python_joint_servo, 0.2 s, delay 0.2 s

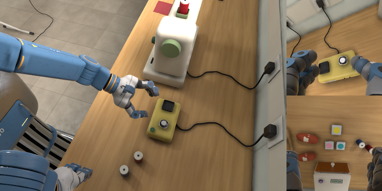R joints -14 43 -11 84 -15 56 -76, 546 -142 268, 0 0 -100, 0 100 0, 115, tips 0 -72 116, 15 70 117, -15 70 117. L joints -41 76 -62 112 -11 -45 117, 623 197 193, 86 7 -50, -10 -94 -32, 52, tips 0 38 116, 15 -36 117, -15 -37 118. Torso joints 229. Camera 713 -133 766, -16 52 -84, 95 32 1
right.servo_j([-0.240, 0.750, -0.192, 1.470, -0.262, 0.984, -1.323])
right.gripper.move(0.115)
right.move_thumb(0.000, -0.072, 0.116)
right.move_index(0.015, 0.070, 0.117)
right.move_middle(-0.015, 0.070, 0.117)
left.servo_j([-0.709, 1.326, -1.077, 1.958, -0.188, -0.785, 2.043])
left.gripper.move(0.052)
left.move_thumb(0.000, 0.038, 0.116)
left.move_index(0.015, -0.036, 0.117)
left.move_middle(-0.015, -0.037, 0.118)
torso.move(0.229)

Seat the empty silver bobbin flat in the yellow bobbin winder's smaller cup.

right.servo_j([-0.240, 0.748, -0.193, 1.471, -0.263, 0.983, -1.323])
left.servo_j([-0.716, 1.317, -1.079, 1.975, -0.189, -0.789, 2.038])
left.move_index(0.015, -0.036, 0.118)
